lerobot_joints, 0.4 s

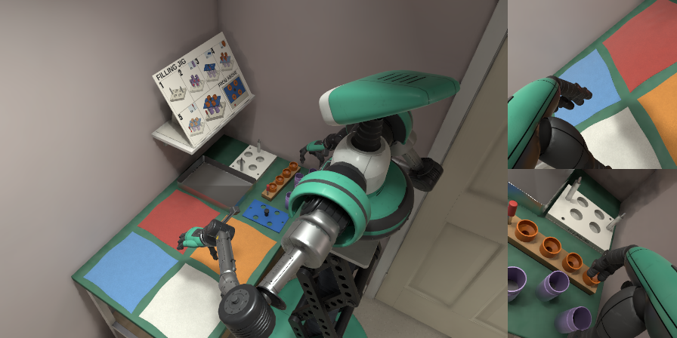R joints -47 13 26 135 29 -56 -3, 252 -353 150, 0 1 -100, 100 -10 0, 73, tips 15 2 125, 24 88 125, 6 92 125, -10 40 66, -22 38 60. L joints 29 82 -61 129 29 -51 67, 378 277 204, 0 -1 -100, -100 0 0, 96, tips 15 12 123, 21 -106 124, 4 -106 125, -13 -107 122, -28 -104 102. Torso joints 441. Base. Camera -124 797 1273, 36 -62 -70, -86 -51 1
{"right_j1.pos": -46.6, "right_j2.pos": 13.2, "right_j3.pos": 25.8, "right_j4.pos": 134.7, "right_j5.pos": 29.5, "right_j6.pos": -56.3, "right_j7.pos": -3.1, "right_grip.pos": 76, "right_thumb_x.pos": 15.3, "right_thumb_y.pos": 1.9, "right_thumb_z.pos": 124.6, "right_index_x.pos": 23.9, "right_index_y.pos": 87.7, "right_index_z.pos": 125.5, "right_middle_x.pos": 5.9, "right_middle_y.pos": 91.6, "right_middle_z.pos": 125.3, "right_ring_x.pos": -9.8, "right_ring_y.pos": 40.2, "right_ring_z.pos": 66.2, "right_little_x.pos": -21.5, "right_little_y.pos": 38.5, "right_little_z.pos": 60.1, "left_j1.pos": 29.3, "left_j2.pos": 82.5, "left_j3.pos": -60.5, "left_j4.pos": 129.3, "left_j5.pos": 28.5, "left_j6.pos": -50.7, "left_j7.pos": 67.3, "left_grip.pos": 100, "left_thumb_x.pos": 15.0, "left_thumb_y.pos": 12.0, "left_thumb_z.pos": 123.1, "left_index_x.pos": 21.1, "left_index_y.pos": -105.6, "left_index_z.pos": 124.2, "left_middle_x.pos": 4.0, "left_middle_y.pos": -106.2, "left_middle_z.pos": 125.3, "left_ring_x.pos": -12.6, "left_ring_y.pos": -106.9, "left_ring_z.pos": 121.5, "left_little_x.pos": -28.1, "left_little_y.pos": -104.4, "left_little_z.pos": 102.2, "t1.pos": 440.7, "forward.pos": 0.0, "left.pos": 0.0, "turn_left.pos": 0.0}

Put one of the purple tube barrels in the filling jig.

{"right_j1.pos": -46.5, "right_j2.pos": 15.3, "right_j3.pos": 27.3, "right_j4.pos": 129.7, "right_j5.pos": 33.6, "right_j6.pos": -52.8, "right_j7.pos": -6.2, "right_grip.pos": 59, "right_thumb_x.pos": 15.3, "right_thumb_y.pos": 15.1, "right_thumb_z.pos": 124.5, "right_index_x.pos": 23.8, "right_index_y.pos": 80.7, "right_index_z.pos": 125.6, "right_middle_x.pos": 5.8, "right_middle_y.pos": 82.7, "right_middle_z.pos": 125.3, "right_ring_x.pos": -9.8, "right_ring_y.pos": 40.2, "right_ring_z.pos": 65.2, "right_little_x.pos": -21.5, "right_little_y.pos": 39.5, "right_little_z.pos": 59.1, "left_j1.pos": 29.3, "left_j2.pos": 82.5, "left_j3.pos": -60.5, "left_j4.pos": 129.3, "left_j5.pos": 28.5, "left_j6.pos": -50.7, "left_j7.pos": 67.3, "left_grip.pos": 100, "left_thumb_x.pos": 15.0, "left_thumb_y.pos": 12.0, "left_thumb_z.pos": 123.1, "left_index_x.pos": 21.1, "left_index_y.pos": -105.6, "left_index_z.pos": 124.2, "left_middle_x.pos": 4.0, "left_middle_y.pos": -106.2, "left_middle_z.pos": 125.3, "left_ring_x.pos": -12.6, "left_ring_y.pos": -106.9, "left_ring_z.pos": 121.5, "left_little_x.pos": -28.1, "left_little_y.pos": -104.4, "left_little_z.pos": 102.2, "t1.pos": 440.7, "forward.pos": 0.2, "left.pos": -0.2, "turn_left.pos": 0.0}
